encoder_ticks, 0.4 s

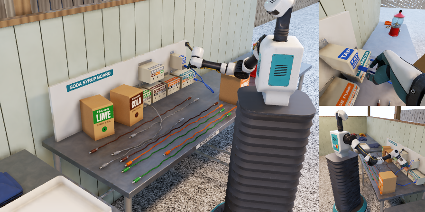R joints 16 44 77 -5 -82 125, 441 -678 203, 49 -29 -82, -52 -86 0, 10, tips 15 29 124, 15 64 125, 7 44 69, -10 41 62, -22 39 56. Torso joints 432. Base. Camera 307 1679 1053, 13 -89 -44, -99 -15 1
2227,2546,2919,1986,1114,3468,10,15,29,124,15,64,125,7,44,69,-10,41,62,-22,39,56,432,0,0,2048

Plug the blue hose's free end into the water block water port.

2230,2545,2915,1986,1115,3466,4,15,34,124,15,61,125,6,43,75,-10,40,66,-21,39,59,433,0,0,2048
